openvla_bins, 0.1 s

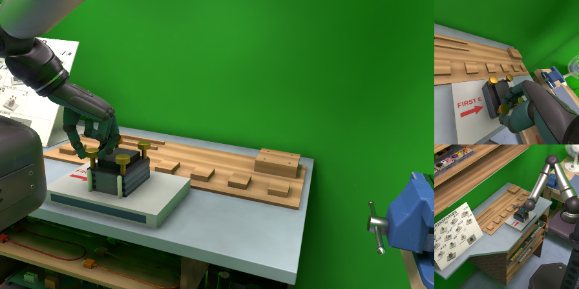R -231 12 657, -7 93 35, 91 -8 41, 16, tips 14 30 124, 24 62 125, 6 60 125, -10 42 56, -22 42 51. Base. Camera 361, 6 -94 -34

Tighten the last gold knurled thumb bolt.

128 128 128 125 169 143 4 128 128 128 128 128 128 128 128 128 128 128 128 128 128 128 128 128 128
